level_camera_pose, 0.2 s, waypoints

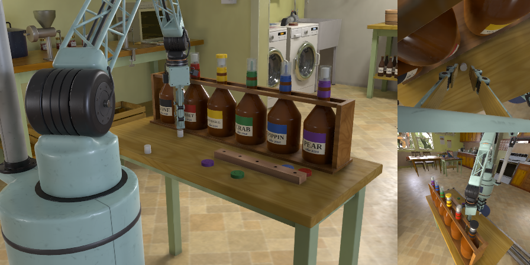R -95 518 1715, 0 100 0, 19 0 -98, 38. Camera 586, -1 32 95, 100 3 0
R476629679500600500519500402038

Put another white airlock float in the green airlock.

R476633679
